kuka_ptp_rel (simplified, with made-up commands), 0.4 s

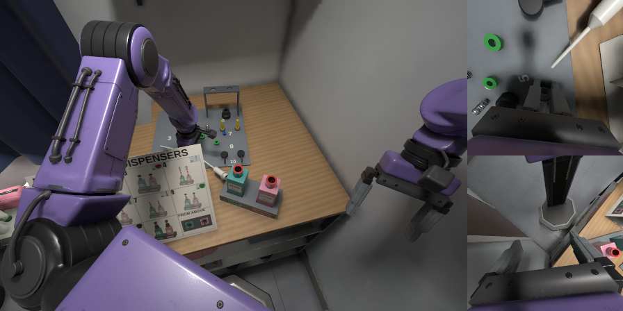R joints 162 -4 14 109 35 -97 42, 362 -146 312, -48 0 -88, 0 100 0, 94. L joints 120 18 -11 93 9 -30 84, 482 406 27, 0 0 -100, -99 -14 0, 21. Torso joints 773. Base. Head 28 54. Camera 115 34 699, 52 27 -81, 46 -89 0

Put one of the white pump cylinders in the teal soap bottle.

R: PTP_REL {A1 0.21, A2 0.09, A3 -0.04, A4 0.28, A5 -0.08, A6 0.14, A7 -0.12}
L: PTP_REL {A1 10.22, A2 0.01, A3 -1.86, A4 5.42, A5 0.83, A6 -5.13, A7 -0.10}
L: GRIP(12.2)
